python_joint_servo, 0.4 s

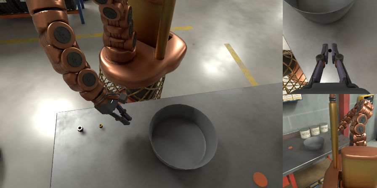R joints -20 6 20 32 3 11 81, 370 279 72, -16 62 -77, 97 25 0, 8. Torso joints 574. Camera 609 479 687, -49 -29 -82, -56 82 4
arm.servo_j([-0.358, 0.101, 0.347, 0.562, 0.052, 0.200, 1.416])
arm.gripper.move(0.008)
torso.move(0.574)

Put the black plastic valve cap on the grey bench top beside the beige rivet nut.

arm.servo_j([-0.265, 0.130, 0.361, 0.576, -0.007, 0.180, 1.322])
arm.gripper.move(0.005)
